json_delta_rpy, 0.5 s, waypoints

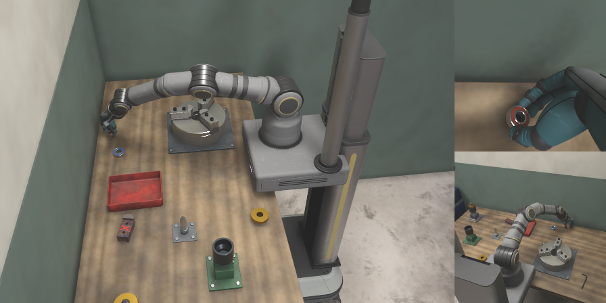R 653 -190 18, 0 0 -100, 64 -77 0, 21, tips 12 22 104, 20 56 106, 5 54 104. Base. Camera 381 1134 1085, -9 -73 -67, -99 12 0

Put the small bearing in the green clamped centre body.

{"arm": {"position": {"x": -40.6, "y": 73.1, "z": 65.8}, "rotation": {"roll": -0.1, "pitch": 0.0, "yaw": 13.3}, "grip": 0.07, "thumb": {"thumb_x": 2.3, "thumb_y": 15.3, "thumb_z": -4.1}, "index": {"index_x": -1.0, "index_y": -9.9, "index_z": -3.0}, "middle": {"middle_x": 0.0, "middle_y": -4.9, "middle_z": -2.0}}, "base": {"forward": 0.2, "left": -0.1, "turn_left": 0.0}}
